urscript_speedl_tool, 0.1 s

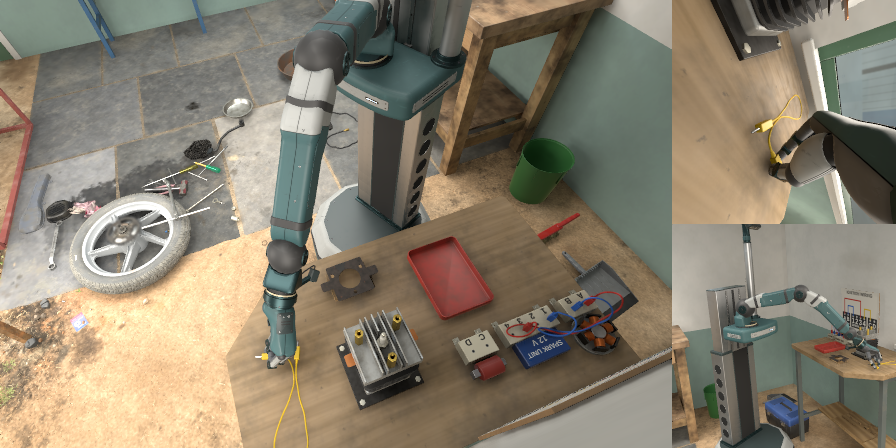R -179 796 225, -49 86 -15, 29 0 -96, 1, tips 15 35 125, 16 58 126, 6 44 71. Base. Camera 1631, -4 82 57, 100 5 0

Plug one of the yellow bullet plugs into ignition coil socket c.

speedl(in_tool([0.006, 0.003, -0.001, -0.29, -0.64, -0.32]), a=5)
rq_move(255)
set_thumb([0.000, 0.000, 0.000])
set_index([0.000, 0.000, 0.000])
set_middle([0.000, 0.000, 0.000])
set_base([0.000, 0.000, 0.00])
